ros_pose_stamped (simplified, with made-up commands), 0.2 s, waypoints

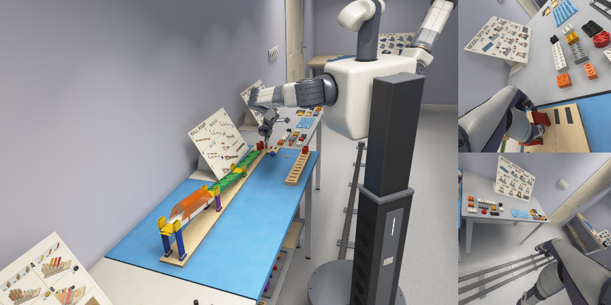R 409 -473 333, 0 0 -100, 100 0 0, 96, tips 15 -12 123, 21 106 124, 4 106 125, -13 107 122, -28 104 102. L 719 116 54, 5 17 -98, -96 29 1, 13, tips 15 -27 124, 15 -65 125, 6 -45 63, -10 -43 56, -22 -42 51. Base. Camera -959 860 842, 87 -26 -42, -33 -94 -9
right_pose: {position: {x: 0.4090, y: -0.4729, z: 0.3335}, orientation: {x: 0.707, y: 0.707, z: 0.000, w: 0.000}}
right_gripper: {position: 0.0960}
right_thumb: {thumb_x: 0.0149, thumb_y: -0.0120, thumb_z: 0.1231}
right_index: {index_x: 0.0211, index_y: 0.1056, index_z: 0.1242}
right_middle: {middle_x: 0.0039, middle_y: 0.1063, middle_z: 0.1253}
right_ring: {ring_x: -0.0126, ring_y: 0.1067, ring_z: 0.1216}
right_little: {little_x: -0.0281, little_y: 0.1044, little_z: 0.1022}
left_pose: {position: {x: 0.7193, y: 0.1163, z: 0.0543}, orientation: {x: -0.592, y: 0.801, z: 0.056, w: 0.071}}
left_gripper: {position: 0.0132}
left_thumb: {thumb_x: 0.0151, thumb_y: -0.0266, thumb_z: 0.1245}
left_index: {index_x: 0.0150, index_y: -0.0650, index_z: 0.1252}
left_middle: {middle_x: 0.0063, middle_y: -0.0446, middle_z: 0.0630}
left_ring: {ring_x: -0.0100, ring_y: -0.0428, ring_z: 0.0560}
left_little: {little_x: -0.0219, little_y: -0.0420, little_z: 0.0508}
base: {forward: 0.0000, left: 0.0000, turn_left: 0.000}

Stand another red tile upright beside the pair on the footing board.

right_pose: {position: {x: 0.4092, y: -0.4727, z: 0.3338}, orientation: {x: 0.707, y: 0.707, z: 0.000, w: 0.001}}
left_pose: {position: {x: 0.7194, y: 0.1162, z: 0.0536}, orientation: {x: -0.591, y: 0.802, z: 0.051, w: 0.075}}
left_gripper: {position: 0.0000}
left_thumb: {thumb_x: 0.0159, thumb_y: -0.0359, thumb_z: 0.1225}
left_index: {index_x: 0.0161, index_y: -0.0572, index_z: 0.1232}
left_middle: {middle_x: 0.0063, middle_y: -0.0446, middle_z: 0.0629}
left_ring: {ring_x: -0.0101, ring_y: -0.0431, ring_z: 0.0559}
left_little: {little_x: -0.0216, little_y: -0.0420, little_z: 0.0507}
